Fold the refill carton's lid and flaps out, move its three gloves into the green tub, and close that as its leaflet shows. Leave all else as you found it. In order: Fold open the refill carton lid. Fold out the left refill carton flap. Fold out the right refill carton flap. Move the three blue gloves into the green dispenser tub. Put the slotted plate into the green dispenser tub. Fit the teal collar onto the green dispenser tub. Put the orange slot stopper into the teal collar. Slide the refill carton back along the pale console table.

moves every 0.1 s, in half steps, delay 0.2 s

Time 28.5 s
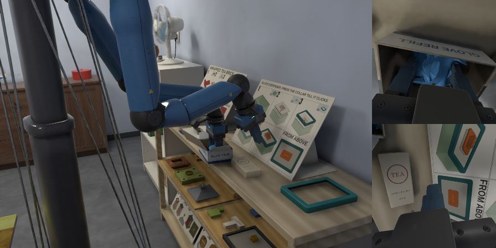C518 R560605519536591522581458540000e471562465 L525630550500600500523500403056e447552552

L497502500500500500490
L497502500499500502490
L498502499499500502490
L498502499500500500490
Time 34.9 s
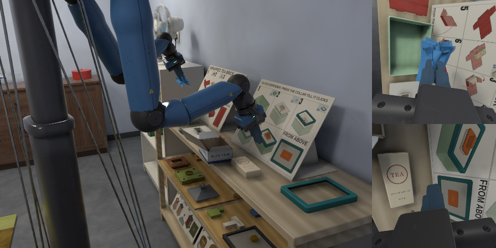C518 R561605519536591522581458540000e471562465 L493576673532588536588458524006e432550589

L500580500494500505500
L500578500495500507500
L500570500497500505500
L500560503495500504500
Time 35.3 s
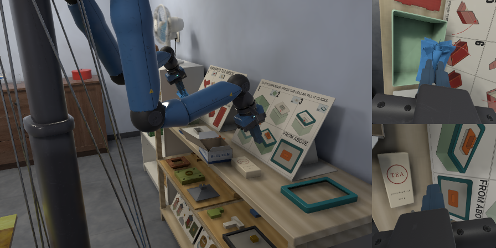C518 R561605519536591522581458540000e471562465 L493594673529590532589463526006e432550589

L500556503495500504500
L502556504495500504500
L503556502495500504500
L503550502498500503540
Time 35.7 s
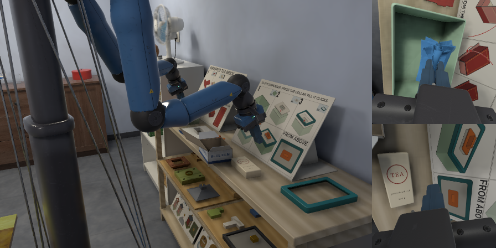C518 R561605519536591522581458540000e471562465 L494609673525593528590467527006e434549591

L502530501499500502540
L500508500499500502540
L498498499500500500540
L498498499500500500540
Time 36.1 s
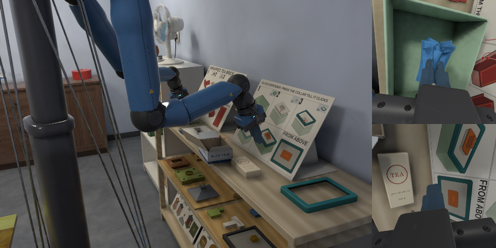C518 R561606519536591522581458540000e471562465 L494620674523594526591470528006e436546595

L498500499500500500529
hold
hold
hold
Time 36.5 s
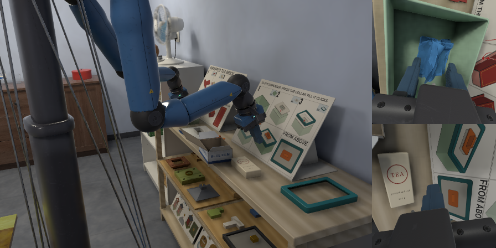C518 R561605519536591522581458540000e471562465 L494619674523594526591470528047e436546595

L500498500
hold
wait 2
L497476498
L496452495
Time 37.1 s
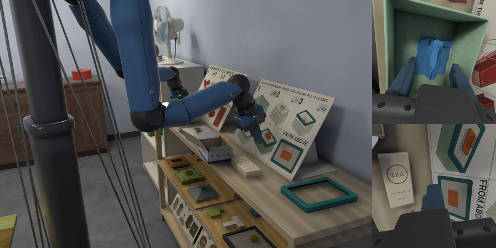C518 R561605519536591522581458540000e471562465 L494619674523594526591470528060e436546595

L495446494
L495446489500504500500
L500448473504524505500
L508452454507546507534
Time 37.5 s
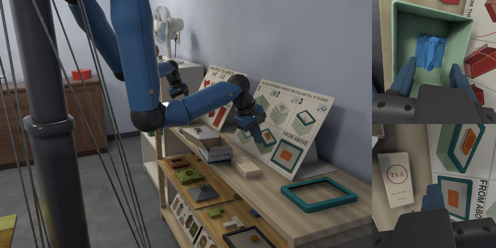C518 R561606519536591522581458540000e471562465 L493610673523594526591470527060e435548592

L516466436509558509500
L521482422509560509500
L523494416510560507500
L524500417511560508500
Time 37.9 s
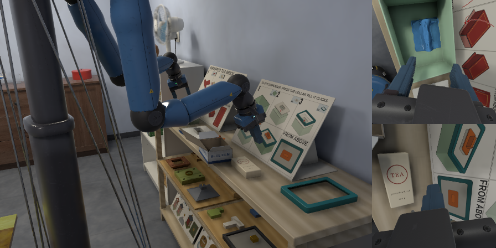C518 R561606519536591522581458540000e471562465 L495601661527594523596474492069e432552586

L523510419513558506500
L523518419511558505500
L523526423511558505500
L522534425514558505500
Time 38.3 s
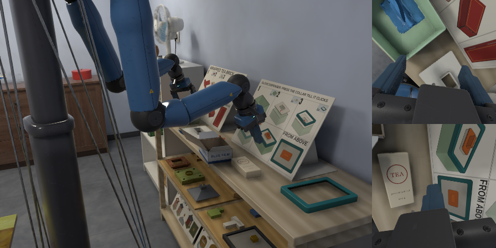C518 R561606519536591522581458540000e471562465 L500602643531593518584482448094e428556576

L520540426515558503500
L518542429513558502500
L516540436514554500500
L516534443513546499500
